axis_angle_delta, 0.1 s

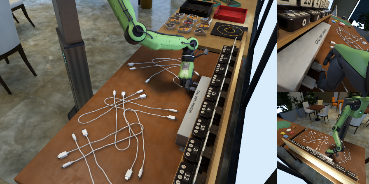R 345 -581 825, 11 -21 -97, -79 -61 4, 14, tips 15 27 106, 18 66 108, 7 46 62, -10 44 55. Base. Camera -267 -1235 1536, 33 68 -65, 90 -44 1

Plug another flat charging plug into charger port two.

position: -0.3 0.2 0.1; rotation: -0.87 0.48 -0.14 0.2; gripper: 1.3; thumb: 0.1 0.1 0.0; index: -0.1 -0.1 0.0; middle: 0.0 -0.1 0.5; ring: 0.0 -0.2 0.5
base: 0.0 0.0 0.0
